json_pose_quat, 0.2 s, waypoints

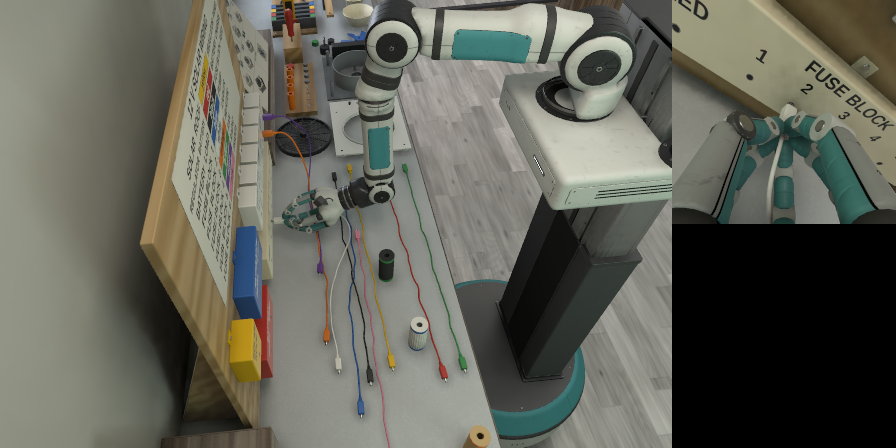R 662 -91 93, 94 0 -34, -10 -95 -29, 10, tips 0 -13 146, 12 -4 147, 7 10 146, -8 11 146, -12 -4 146. Base. Camera 561 767 1059, -1 -65 -76, -100 8 -5
{"arm": {"position": [0.662, -0.091, 0.093], "rotation": [0.090, -0.810, 0.128, -0.565], "gripper": 0.010, "thumb": [0.000, -0.013, 0.146], "index": [0.012, -0.004, 0.147], "middle": [0.007, 0.010, 0.146], "ring": [-0.008, 0.011, 0.146], "little": [-0.012, -0.004, 0.146]}, "base": [0.000, 0.000, 0.000]}

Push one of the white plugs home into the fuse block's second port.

{"arm": {"position": [0.669, -0.089, 0.095], "gripper": 0.003, "thumb": [0.000, -0.011, 0.146], "index": [0.009, -0.003, 0.145], "middle": [0.006, 0.008, 0.145], "ring": [-0.006, 0.009, 0.145], "little": [-0.009, -0.003, 0.145]}}
